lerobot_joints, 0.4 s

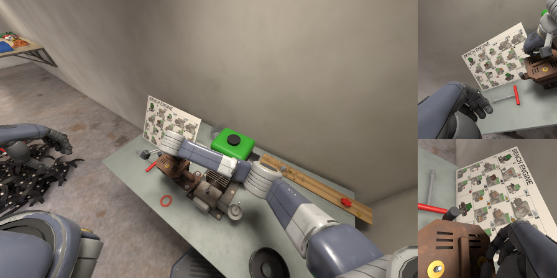R joints -19 60 -60 68 18 -82 46, 495 181 189, 6 -12 -99, 91 42 0, 0, tips 18 36 106, 19 57 107, 6 43 65, -10 41 58, -21 40 53. L joints 97 69 -32 110 91 -114 -7, 296 436 412, 0 -1 -100, -99 17 0, 35, tips 15 -22 124, 21 -72 126, 4 -72 125, -13 -73 121, -28 -74 110. Torso joints 602. Base. Head 5 47. Camera 111 9 723, 68 5 -73, 8 -100 0
{"right_j1.pos": -19.4, "right_j2.pos": 59.6, "right_j3.pos": -60.5, "right_j4.pos": 68.3, "right_j5.pos": 17.7, "right_j6.pos": -82.1, "right_j7.pos": 46.2, "right_grip.pos": 0, "right_thumb_x.pos": 17.5, "right_thumb_y.pos": 35.9, "right_thumb_z.pos": 105.9, "right_index_x.pos": 18.6, "right_index_y.pos": 57.1, "right_index_z.pos": 107.0, "right_middle_x.pos": 6.4, "right_middle_y.pos": 43.4, "right_middle_z.pos": 64.8, "right_ring_x.pos": -9.5, "right_ring_y.pos": 40.9, "right_ring_z.pos": 57.7, "right_little_x.pos": -21.2, "right_little_y.pos": 39.5, "right_little_z.pos": 52.7, "left_j1.pos": 96.7, "left_j2.pos": 69.0, "left_j3.pos": -31.9, "left_j4.pos": 109.9, "left_j5.pos": 90.9, "left_j6.pos": -113.6, "left_j7.pos": -6.6, "left_grip.pos": 37, "left_thumb_x.pos": 14.7, "left_thumb_y.pos": -21.8, "left_thumb_z.pos": 124.1, "left_index_x.pos": 21.1, "left_index_y.pos": -72.2, "left_index_z.pos": 125.6, "left_middle_x.pos": 4.3, "left_middle_y.pos": -71.9, "left_middle_z.pos": 125.2, "left_ring_x.pos": -12.7, "left_ring_y.pos": -72.9, "left_ring_z.pos": 121.4, "left_little_x.pos": -27.9, "left_little_y.pos": -74.4, "left_little_z.pos": 109.7, "t1.pos": 601.9, "forward.pos": 0.0, "left.pos": 0.0, "turn_left.pos": 0.0, "pan.pos": 4.6, "tilt.pos": 47.0}

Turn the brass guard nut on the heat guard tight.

{"right_j1.pos": -9.9, "right_j2.pos": 59.0, "right_j3.pos": -61.9, "right_j4.pos": 71.4, "right_j5.pos": 36.7, "right_j6.pos": -67.5, "right_j7.pos": 9.5, "right_grip.pos": 4, "right_thumb_x.pos": 17.5, "right_thumb_y.pos": 32.9, "right_thumb_z.pos": 105.9, "right_index_x.pos": 17.6, "right_index_y.pos": 60.1, "right_index_z.pos": 107.0, "right_middle_x.pos": 6.4, "right_middle_y.pos": 43.5, "right_middle_z.pos": 65.7, "right_ring_x.pos": -9.6, "right_ring_y.pos": 40.1, "right_ring_z.pos": 58.6, "right_little_x.pos": -20.6, "right_little_y.pos": 39.3, "right_little_z.pos": 53.3, "left_j1.pos": 96.7, "left_j2.pos": 69.3, "left_j3.pos": -31.8, "left_j4.pos": 109.8, "left_j5.pos": 91.1, "left_j6.pos": -113.6, "left_j7.pos": -6.5, "left_grip.pos": 37, "left_thumb_x.pos": 15.0, "left_thumb_y.pos": -21.4, "left_thumb_z.pos": 124.9, "left_index_x.pos": 21.0, "left_index_y.pos": -72.1, "left_index_z.pos": 125.7, "left_middle_x.pos": 4.3, "left_middle_y.pos": -71.5, "left_middle_z.pos": 125.4, "left_ring_x.pos": -12.7, "left_ring_y.pos": -73.0, "left_ring_z.pos": 121.3, "left_little_x.pos": -28.5, "left_little_y.pos": -73.7, "left_little_z.pos": 109.5, "t1.pos": 600.6, "forward.pos": 0.0, "left.pos": 0.0, "turn_left.pos": 0.0, "pan.pos": 4.6, "tilt.pos": 47.0}
